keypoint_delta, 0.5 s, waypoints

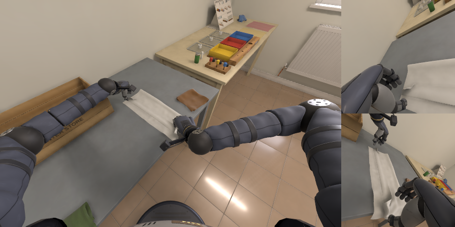R 35 518 328, -6 97 24, -24 -24 94, 45, tips 15 16 125, 21 77 125, 4 77 125, -12 77 122, -28 80 110. L -248 532 584, 1 98 18, -4 18 -98, 34, tips 15 -22 124, 21 -71 125, 4 -71 126, -13 -72 122, -27 -75 110. Base. Head 0 50. Camera 605, 0 77 64, 100 0 0

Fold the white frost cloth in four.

R488508527497497501531507486t500508499i500497500m500497500r500496500l500496500 L498507510500499501501503492t500499500i500501500m500501499r500501500l500501500
